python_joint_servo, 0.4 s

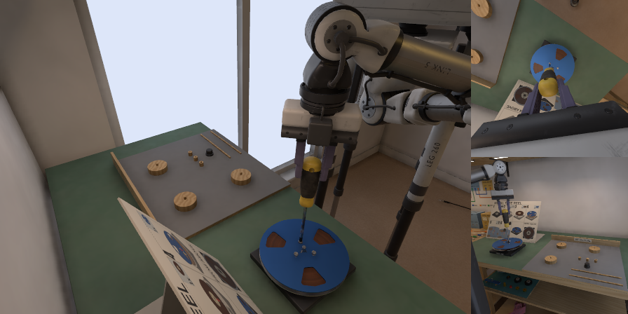R joints -53 109 68 101 66 107 100, 686 -16 233, -1 0 -100, -41 91 0, 31. Torso joints 548. Camera 1074 124 520, -66 -52 -55, -61 79 -1
arm.servo_j([-0.918, 1.906, 1.186, 1.761, 1.146, 1.867, 1.746])
arm.gripper.move(0.031)
torso.move(0.548)

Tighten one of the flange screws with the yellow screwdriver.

arm.servo_j([-0.930, 1.938, 1.197, 1.757, 1.123, 1.842, 1.965])
arm.gripper.move(0.022)
